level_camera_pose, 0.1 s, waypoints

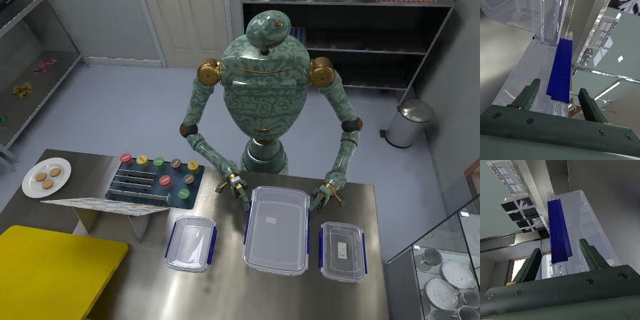R -44 1104 533, 42 -1 -91, 0 100 0, 71. L 221 1101 485, -66 1 -76, -1 -100 0, 72. Base. Camera 1204, -5 82 57, 100 7 0
R489776383542499409500600500071 L555775371434501424499400500072 B500500500

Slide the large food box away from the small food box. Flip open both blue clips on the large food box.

R491776378542500409500600500071 L550774367436501423499400500072
